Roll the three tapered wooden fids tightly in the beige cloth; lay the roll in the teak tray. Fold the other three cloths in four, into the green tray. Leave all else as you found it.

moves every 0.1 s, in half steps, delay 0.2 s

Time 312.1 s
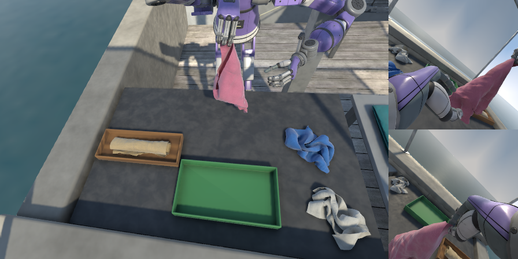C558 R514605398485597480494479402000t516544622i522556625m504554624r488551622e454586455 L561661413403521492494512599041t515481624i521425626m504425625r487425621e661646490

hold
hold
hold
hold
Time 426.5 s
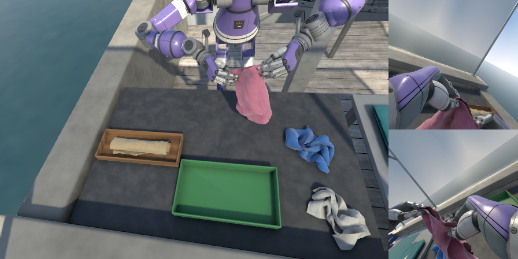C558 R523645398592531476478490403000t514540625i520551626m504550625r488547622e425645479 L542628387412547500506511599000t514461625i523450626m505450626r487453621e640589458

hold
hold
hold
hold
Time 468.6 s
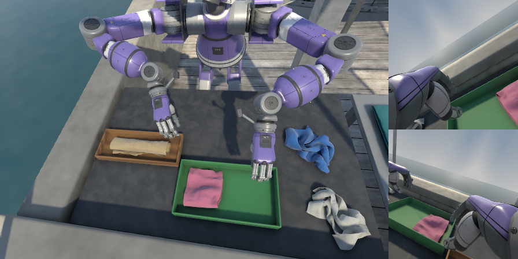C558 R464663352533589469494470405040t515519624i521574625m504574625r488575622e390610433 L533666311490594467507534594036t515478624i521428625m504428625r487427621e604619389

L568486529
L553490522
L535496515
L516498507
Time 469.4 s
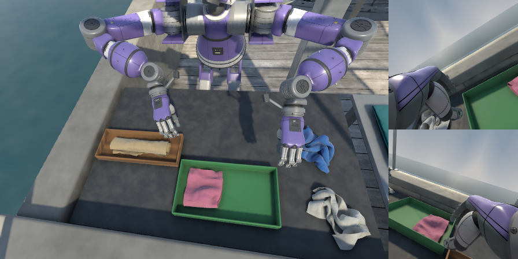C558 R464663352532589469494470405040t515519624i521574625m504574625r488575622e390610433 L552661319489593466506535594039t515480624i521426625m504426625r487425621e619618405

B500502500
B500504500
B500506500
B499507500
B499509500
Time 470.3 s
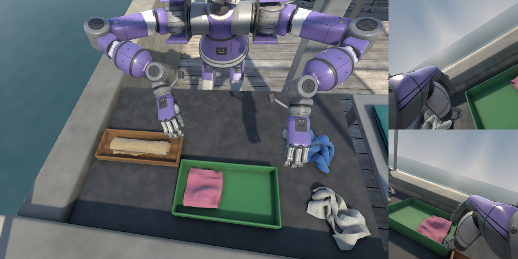C558 R469663352533589469494470405040t515519624i521574625m504574625r488575622e394610433 L558661319489594466506535594039t515480624i521426625m504426625r487425621e624618404

B499515500
B499516500
B499517500
B499516500
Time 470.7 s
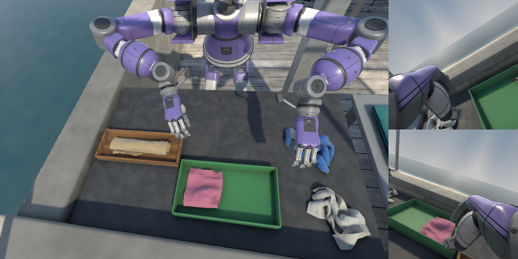C558 R475663351533589469494470405040t515519624i521574625m504574625r488575622e400610432 L564661319489594466506534594039t515480624i521426625m504426625r487425621e630618404

B499516500
B499516500
B499516500
B499515500
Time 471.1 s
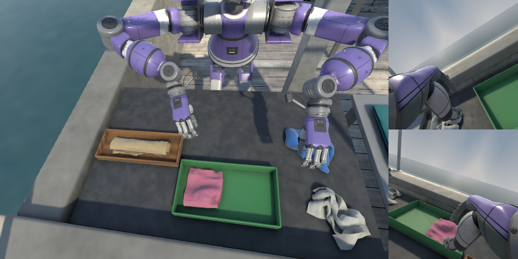C558 R481663351532589469494470405040t515519624i521574625m504574625r488575622e407610432 L570661318489594466506534594039t515480624i521426625m504426625r487425621e637618403

B499514500
B499513500
B499511500
B500510500
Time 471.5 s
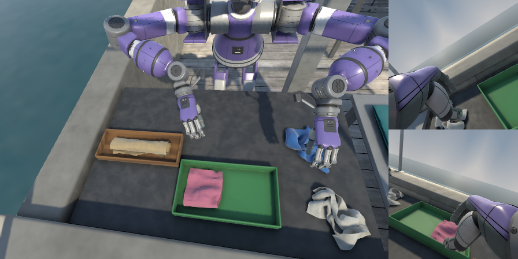C558 R488663350532589469494470405040t515519624i521574625m504574625r488575622e414610431 L576661318489594466506534594039t515480624i521426625m504426625r487425621e643618403

B500508500
B500506500
B499505500
hold
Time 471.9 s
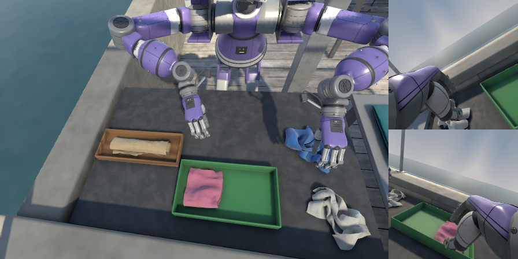C558 R493663350532589469494470405040t515519624i521574625m504574625r488575622e418610431 L581661317489594466506534594039t515480624i521426625m504426625r487425621e647618402

hold
hold
L498502498500500498500t500499500m500501500
L500510494501498492500i500501500r500502500
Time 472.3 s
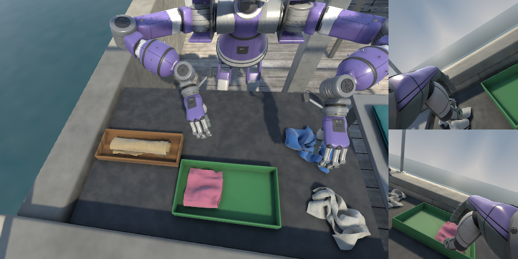C558 R494663350532589469494470405040t515519624i521574625m504574625r488575622e419610431 L582661317489594466506535594039t515480624i521426625m504426625r487425621e649618403

L503522490501498484500t500497500i500503500m500503500r500503500
L501534486504498474500t500496500i500502500m500501500r500504500
L501544482504496468500t501489498i500505499m500503499r500505500
L503550480504496466500t500497500i500504500m500505500
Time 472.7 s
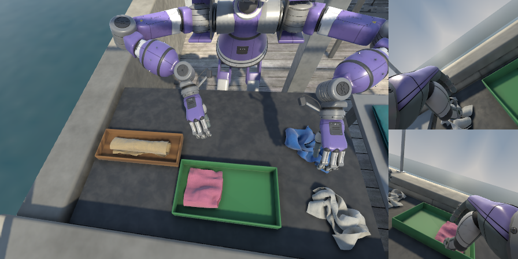C558 R494663350532589469494470405040t515519624i521574625m504574625r488575622e419610431 L582663316495594466507534594037t515479624i521427625m504427625r487427621e647618400

L505554480504498468500t500497500i500503500m500502500r500505500
L507556482504498470500t501492498i500506499m500504499e463506463
L509556485504498470500t500498500i500503500m500503500r500504500
L509556487506500470500i500504500m500504500
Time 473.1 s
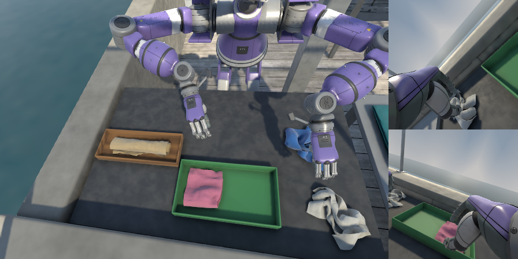C558 R494663350532589469494470405040t515519624i521574625m504574625r488575622e419610431 L584675312521593470513528595026t515473624i521432625m504431625r487433621e640620392

L511556489506502472500t499501502i500502501m500504501r500503500
L513556489506502476500t500501500i500499500m500499500
L515556489505500482500t500491498i500504499m500502499
L519554489503500488500t500498500i500501500m500501500e483518489
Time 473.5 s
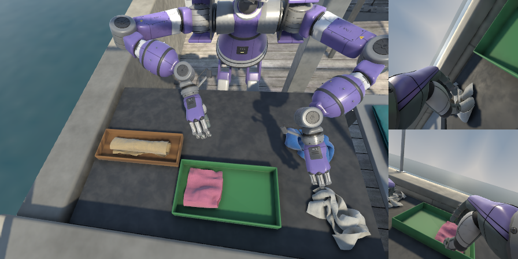C558 R494663350532589469494470405040t515519624i521574625m504574625r488575622e419610431 L587687309540588474518521596019t515470624i521436625m504436625r487436621e632623386

L521554487t501490498i500507499m500505499e490518495
L523550486t502484494i499510497m500506498
L527548488t500504501i500499501m500501501
L521536491m500498501
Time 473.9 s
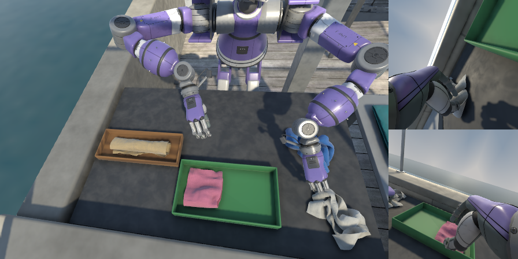C558 R493662350532589469494469405040t515519624i521574625m504574625r488575622e419610431 L591697307546585475520517596013t515465623i521438625m504437625r487437621e628627383

L515524493500500500500
L506512496t499505501i500498500m500499500
hold
hold
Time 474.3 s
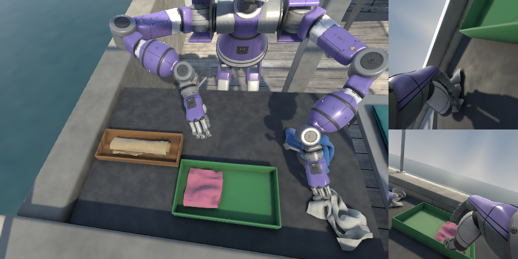C558 R494663350532589469494470405040t515519624i521574625m504574625r488575622e419610431 L596706304546585475520517597016t515468624i521438626m504437625r487437621e628631384

hold
hold
hold
hold
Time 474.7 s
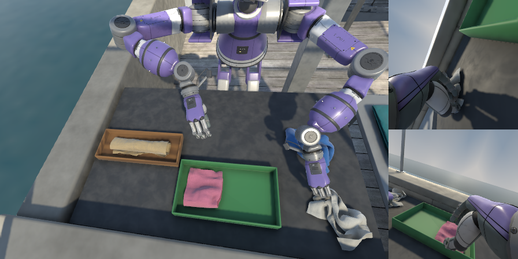C558 R494663350532589469494470405040t515519624i521574625m504574625r488575622e419610431 L596706304546585475520517596016t515469624i521438625m504438625r487437621e628632384

hold
hold
L500500500502500500500t500501500i500499500m500499500r500499500
L500500502t500503500i500497500m500497500r500497500
L500500502502500500500t500504500i500496500r500496500
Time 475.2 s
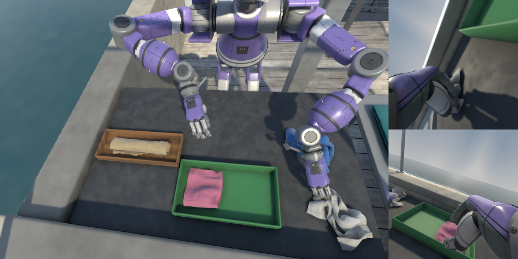C558 R494663350532589469494470405040t515519624i521574625m504574625r488575622e419610431 L596706304546585475520517596016t515469624i521438625m504438625r487437621e628632384

L502500504504500502500m500497500
L502498504504500502500t500504500i500496500m500496500r500496500
L500498504504500500500m500497500
L500500504504500500500t500504500i500496500m500496500r500496500
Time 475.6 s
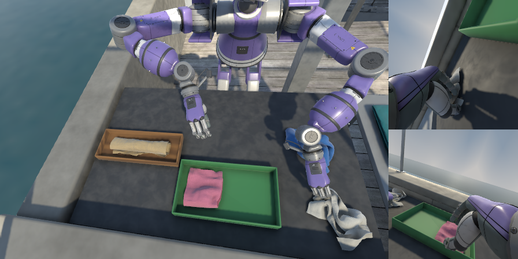C558 R493663350532589469494470405040t515519624i521574625m504574625r488575622e419610431 L596706305546586477520515597023t515472624i521434625m504435625r487434621e628631384

L500500506504500502500
L500498506504500502500t500505500i500496500m500496500r500496500
L500498504504502500500t500503500
L500500502504502500500t500503500i500497500m500497500r500497500
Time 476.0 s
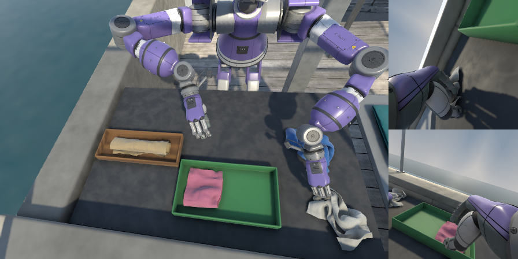C558 R493663350532589469494470405040t515519624i521574625m504574625r488575622e419610431 L596706306545587480519513597031t515476624i521430625m504430625r487430621e629631384

hold
hold
L500500502
hold
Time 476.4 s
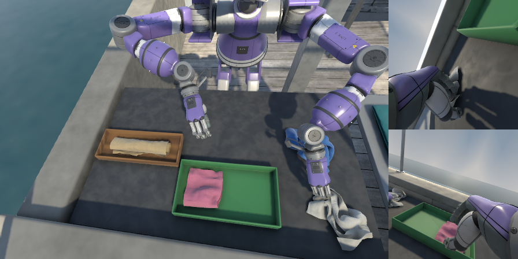C558 R493663350532589469494470405040t515519624i521574625m504574625r488575622e419610431 L596706307544588481520511597037t515479624i521427625m504427625r487426621e629630384

hold
hold
L500504498t501498500r500504500
L498508498t501493499i500503500m500502500r500506500
L498506498t500497500i500504500m500504500r500503500
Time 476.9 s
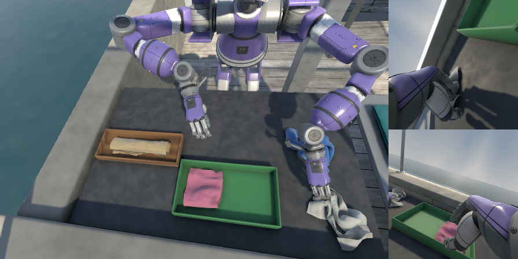C558 R494663350532589469494470405040t515519624i521574625m504574625r488575622e419610431 L596706307544588481520511597038t515479624i521427625m504427625r487426621e630630384

Lt500492499m500502500r500503500
Lt500501501i500501500m500501500r500499500
Lt500497500i500503500m500501500r500504500
L500500498t501490498i500507499m500504499r500504500
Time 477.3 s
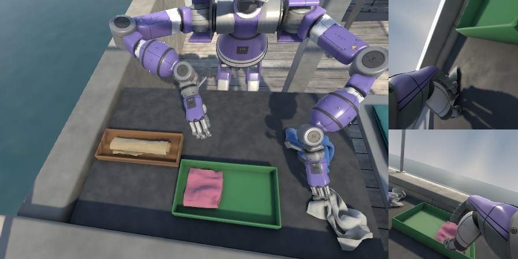C558 R494663350532589469494470405040t515519624i521574625m504574625r488575622e419610431 L596707307544588481520511597029t515473624i521430625m504429625r487431621e629631384

Lt500501500i500500501m500501500r500502500
Lt500493498i500504499m500503499r500503500
Lt499503502i500500501m500501501r500501500
Lt500501501i500502500m500500501r500503500
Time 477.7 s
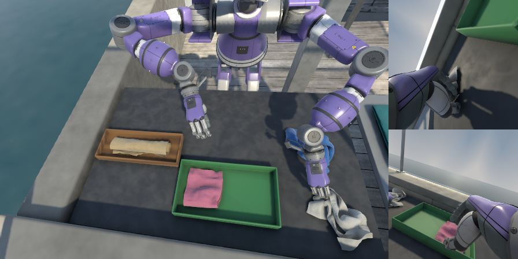C558 R494663350532589469494470405040t515519624i521574625m504574625r488575622e419610431 L596707306544588481520511597022t515469623i521433625m504432625r487434621e629631384

L500500498t501494499i500506499m500502500r500503500
Lt500501500i500501500m500501500r501500500
Lm500503500r500498500
Lt499502501i500500501r500501500
Li500501500m500501500r500504500
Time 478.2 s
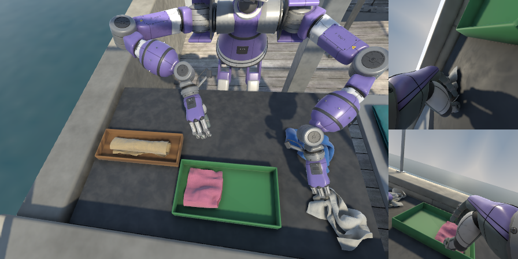C558 R494663350532589469494470405040t515519624i521574625m504574625r488575622e419610431 L596707306544588481520511597017t516467623i521438625m504434625r488437621e629631384

Lt501490498i500506498m500502499r500505500
L500498498t500498500i500502500m500501500r500502500
Lt501493498i500505499m500503499r500503500
Lt499503501i500499501m500501500r500500501
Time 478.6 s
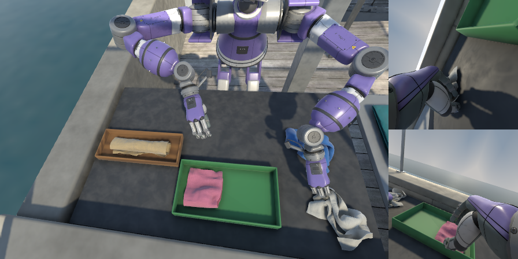C558 R494663350532589469494470405040t515519624i521574625m504574625r488575622e419610431 L596707306544588481520511597012t515465623i521440624m504436625r487440621e629631384

Lt500501500i501500500r500502500
Lt500493498i500504499m500502500r500502500
Lt502482493i499511496m500505498
Lt502478491i499512495m500506498
Lt499508502i500496501m500499501r500498500
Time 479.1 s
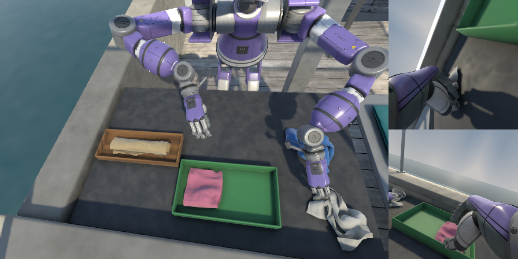C558 R494663350532589469494470405040t515519624i521574625m504574625r488575622e419610431 L596707306544588481520511597006t515461623i521443624m504438625r487442622e629631384

Lt501501501i500502500m500499501r500502500
Lt502494498i499507498m500501500
L500500498t503482493i499511496m500505498
Lt502483493i500510496m500506498r500502500
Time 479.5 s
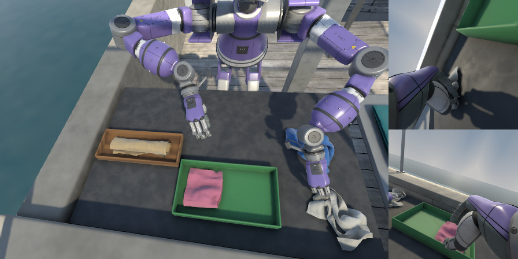C558 R494663350532589469494470405040t515519624i521574625m504574625r488575622e419610431 L596707306544588481520511597003t515460622i521444624m504440625r487443622e629631384

Li500511496
Lt503486494
Lt502485494m501504499r500501500
Lt502485493i499512495r500502500
L500500498t502485493
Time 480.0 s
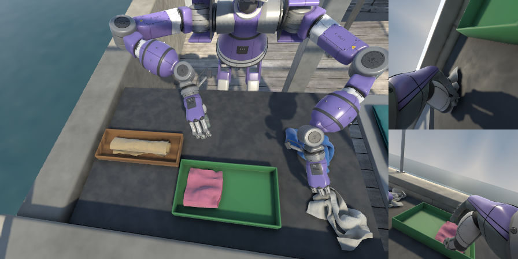C558 R494663350532589469494470405040t515519624i521574625m504574625r488575622e419610431 L596707306544588481520511597000t516454621i522445624m504444624r487446622e628631384

Lt502485493m500504498r500502500
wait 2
L498490504500500502500
L495478508500500506500e508482503
L493468510497500508500
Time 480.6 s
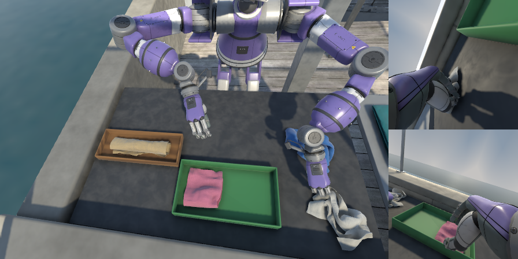C558 R494663350532589469494470405040t515519624i521574625m504574625r488575622e419610431 L596707305544588481520511597000t516454621i522446624m504444623r487448622e628631384

L491462511497502510500
L493458510497500514500
L493456508495500516500i498512495
L491458507495500516500
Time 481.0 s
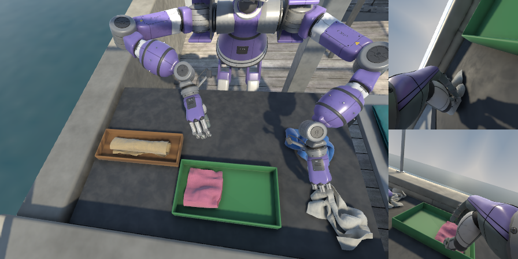C558 R493663350533589469494470405040t515519624i521574625m504574625r488575622e419610431 L594701307539590480520513597000t516454621i522446624m504444623r487448622e632627386

L492460505495498518500
L494470504497498514500
L498478502497500510500
hold
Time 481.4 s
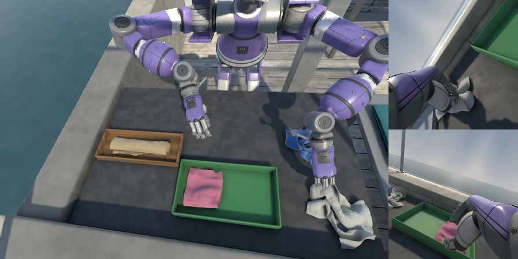C558 R494663350533589469494470405040t515519624i521574625m504574625r488575622e419610431 L592692309528593477518519597000t516454621i522446624m504444624r487448622e637624390

L500498500
hold
hold
hold
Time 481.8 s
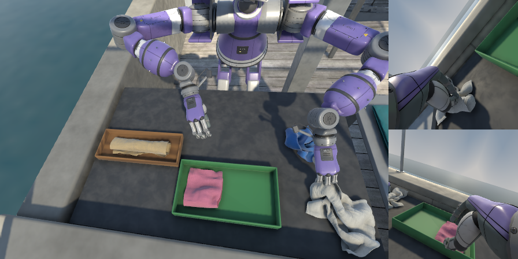C558 R494663350532589469494470405040t515519624i521574625m504574625r488575622e419610431 L591689309524594476517521596000t515454621i522446624m504444623r487448622e639624391

hold
hold
hold
hold
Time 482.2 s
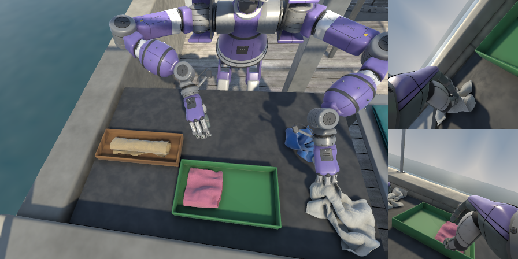C558 R494663350532589469494470405040t515519624i521574625m504574625r488575622e419610431 L591689309524594476517521596000t515454621i522446624m504444624r487448622e639624391

R498500500 L498484496498500504500
R496498500498498498500 L497466492497500508500
R494498502498498496500 L495450488495500512500e508478507
R492498501498498496500 L495440484495502514500
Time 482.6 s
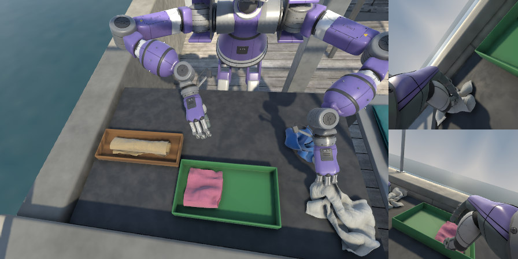C558 R493663350532589469494470405040t515519624i521574625m504574625r488575622e419610431 L591688309523594475517521596000t515454621i522446624m504444623r487448622e639624391

R492496501498498496500 L495436484493502516500
R492496501498498494500 L495434488493502516500i498512495
R494496504498498494500 L496436494493502516500
R494496504496498494500i500501500r500501500 L496434496493502516500
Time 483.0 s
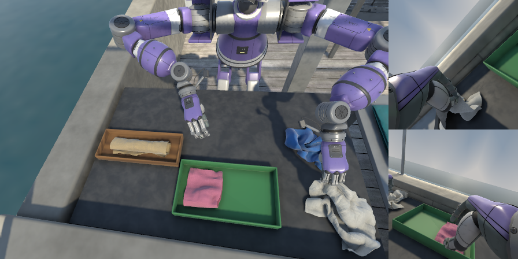C558 R492662350536588468494468405040t515519624i521574625m504574625r488575622e418612434 L590676305514595471515527595000t515454621i522446624m504444623r487448622e641619393

R492496503496498494500 L496436500493504516500e517482519
R492496505499496492500t500499500m500501500r500501500 L498434502491504517500t503485493e517482521
R491496507499496492500 L500434502491504517500
R493496508497498492500t500498500i500501500m500502500r500501500 L500434502491506517500m500504499
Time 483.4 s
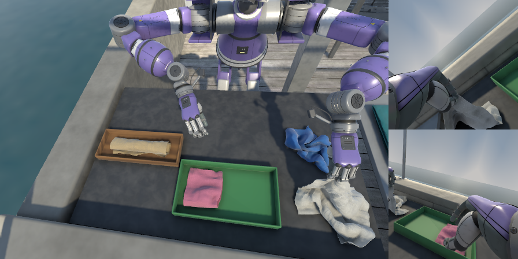C558 R491661351540586467494467406040t515519624i521575625m504574625r488575622e416614438 L588662304502594466514533593000t515454621i521446624m504445623r487448622e644616397

R493496508497498492500 L498436502491506517500
R493494508497496492500i500502500r500502500 L498434502491504519500i499513495
R494494506499496492500t500499500m500501500 L496434502491506519500t503484493
R496496502499496490500t500498500m500501500r500502500 L494436502491506517500
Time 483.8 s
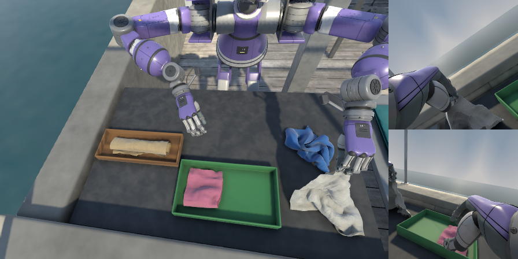C558 R489660352546582467494465406043t515518624i521576625m504576625r488576622e415615442 L588647305488591460512541590000t515454621i521446624m504445624r487448622e648614401

R498496500497496490500m500501500 L494438506491504515500m500504498r500501500
R498496500497496490500i499501500m500502500 L491438509491504515500t503483492i499514494e507490513
R498494500497496490500m500501500r500501500 L487440515491506515500m501505498e507486515
R498496500499496490500t500499500i500502500m500501500r500501500 L482440521491506515500
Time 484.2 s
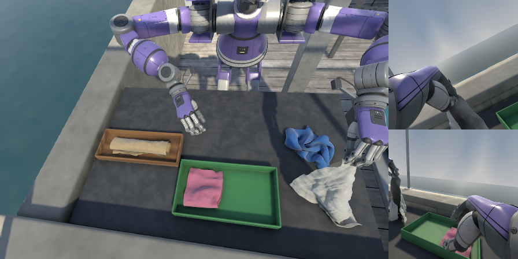C558 R489659353553578467495464407046t515516624i522577625m504577625r488578622e414617446 L586633305475586455510549587000t515454622i520446625m504445624r487448622e650613404

R498498502499496490500m500501500r500501500 L482446527493506516500
R500494500497496490500t500499500r500501500 L480446529493506516500
R500496500497496490500t500499500 L476452530493506516500
R498496500497496488500 L469454536493506516500
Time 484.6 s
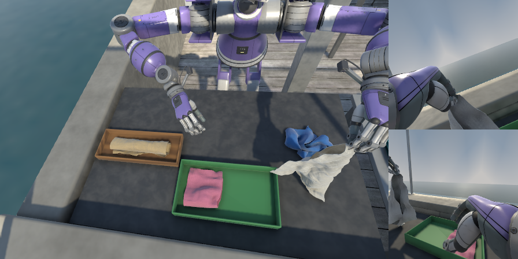C558 R489658353559573467495463407048t515515624i521579625m504579625r488579622e413618448 L582620309464579451507555583000t514454622i519446625m505446624r487449622e651611408

R498494500497496488500 L465462540495508514500
R502494500497496490500 L463468539497508514500
R504494498497496490500 L459474539497508512500
R506494498497494490500 L457478541497510512500r500501500
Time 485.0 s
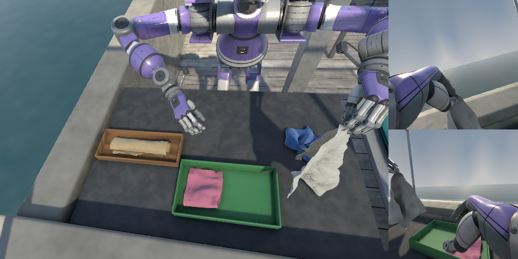C558 R489656353566567467494461408049t515515624i521579625m504579625r488579622e413621449 L576610317453572450505559580000t514454622i519446625m505446624r487449622e653611410

R506494498497496490500 L455482543497510510500
R508494501497496492500 L457486541499508510500
R506496500496496494500 L466494534499506508500e498492500
R502498500498498496500 L476498522500504504500
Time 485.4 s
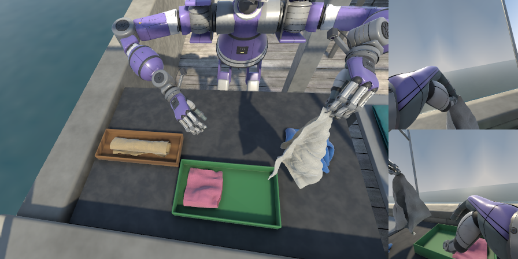C558 R490655353572561468495459409049t515515624i521579625m504579625r488579622e413623449 L566605326444567451505561579000t514454622i519446625m505445624r487450622e653611411

hold
R500500500500500498500 L496500502
L500500500
hold
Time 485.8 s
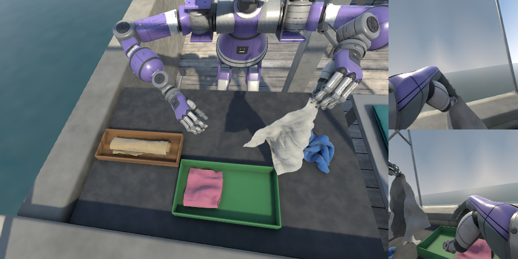C558 R491654353575559468495458409049t515515624i521579625m504579625r488579622e413625449 L561604331440565453505562579000t514454622i519446625m505445624r487450622e653610410

hold
hold
hold
hold
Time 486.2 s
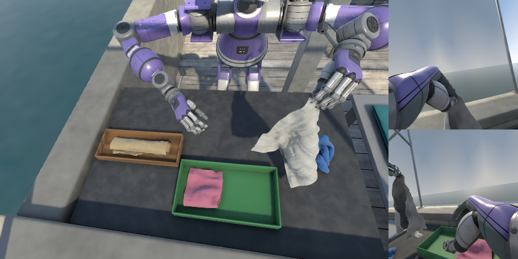C558 R491654353575558468495458410049t515515624i521579625m504579625r488579622e413625449 L561604331440565453505562579000t514454622i519446625m505445624r487450622e653610410

hold
hold
hold
hold
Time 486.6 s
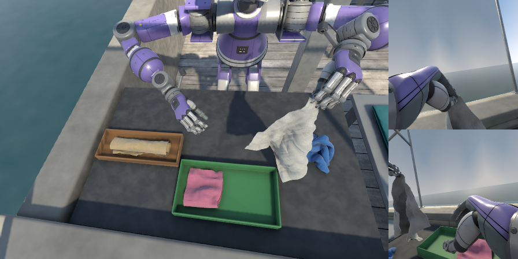C558 R491654353575558468495458410049t515515624i521579625m504579625r488579622e413625449 L561604331440565453505561579000t514454622i519446625m505445624r487450622e653610410

hold
hold
hold
hold
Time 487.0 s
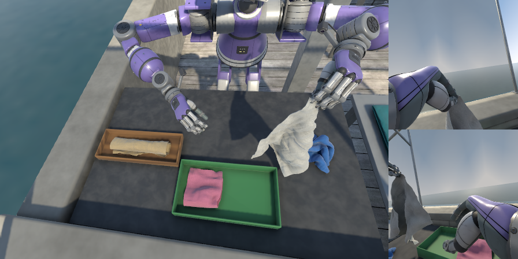C558 R491654353575558468495458410049t515515624i521579625m504579625r488579622e413625449 L561604331440565453505561579000t514454622i519446625m505445624r487450622e653610410

hold
hold
hold
hold
